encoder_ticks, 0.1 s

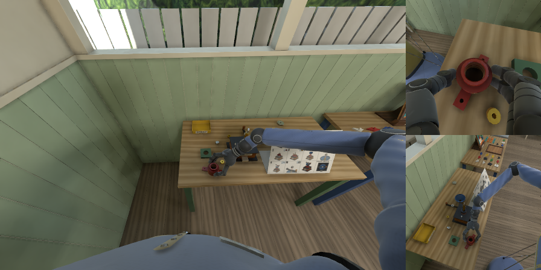R joints 71 43 -105 107 -39 11 130, 586 -21 802, -21 64 -74, 95 32 0, 72, tips 0 -47 177, 15 47 178, -15 48 178. Torso joints 800. Base. Camera 136 2 1615, 67 8 -74, 11 -99 0
2852,2538,855,3261,1603,2170,3522,72,0,-47,177,15,47,178,-15,48,178,800,0,0,2048

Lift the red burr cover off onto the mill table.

2865,2547,866,3280,1588,2173,3538,87,0,-58,177,15,56,178,-15,57,178,800,0,0,2048
